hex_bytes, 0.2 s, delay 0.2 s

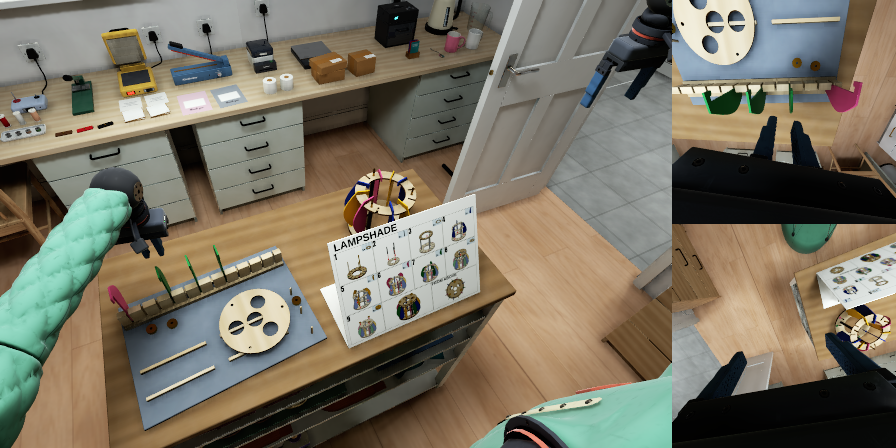R 599 433 745, 0 100 0, -95 0 -31, 110. L -400 739 537, -1 100 5, -97 0 -24, 21. Base. Camera 970, 2 76 65, 100 -3 0

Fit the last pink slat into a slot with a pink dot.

8048017FD800800800000818A088857F37F26FBC7D800800800
